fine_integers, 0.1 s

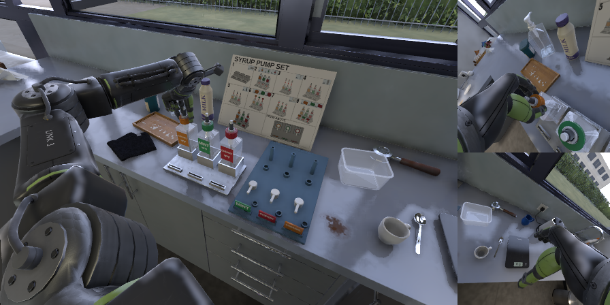R 583 -107 372, 0 0 -100, 100 0 0, 96, tips 15 -12 123, 21 106 124, 4 106 125, -13 107 122, -28 104 102. L 399 645 172, 0 0 -100, -11 -99 0, 26, tips 26 -26 124, 23 -68 126, 5 -66 124, -9 -41 57, -22 -41 51. Base. Head 48 41. Camera 78 66 577, 50 56 -66, 74 -67 0
58323,-10734,37230,-22212,-22211,44,9600,1495,-1202,12307,2111,10564,12424,395,10633,12532,-1254,10668,12163,-2815,10436,10223,39911,64518,17216,31345,-1710,40,2577,2648,-2628,12424,2317,-6770,12557,500,-6639,12440,-946,-4104,5710,-2161,-4144,5135,0,0,0,8396,7123

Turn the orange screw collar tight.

58578,-10814,37103,-22202,-22209,34,9600,1492,-1200,12307,2112,10562,12425,393,10631,12533,-1256,10666,12164,-2816,10434,10224,40087,64382,17153,31335,2255,-20,1183,1252,-5325,11432,2194,-5236,12097,598,-5814,12160,-1046,-4187,5625,-2136,-4145,5120,-18,13,-5,8389,7124
